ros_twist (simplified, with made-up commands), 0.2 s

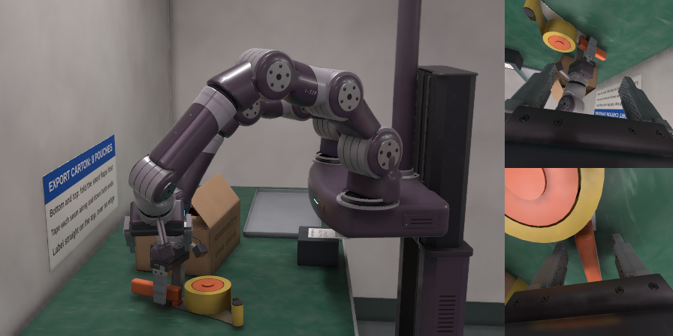R 494 67 31, 8 -3 -100, 45 89 1, 65. L 486 280 230, 4 -67 -74, 100 6 0, 94. Base. Camera 357 1455 658, -4 -97 -23, -100 4 0

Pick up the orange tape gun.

right_twist: {linear: {x: 0.000, y: -0.004, z: -0.038}, angular: {x: 0.00, y: 0.00, z: 0.00}}
right_gripper: {position: 0.065}
left_twist: {linear: {x: 0.000, y: 0.000, z: 0.000}, angular: {x: 0.00, y: 0.00, z: 0.00}}
left_gripper: {position: 0.094}
cmd_vel: {linear: {x: 0.000, y: 0.000}, angular: {z: 0.00}}
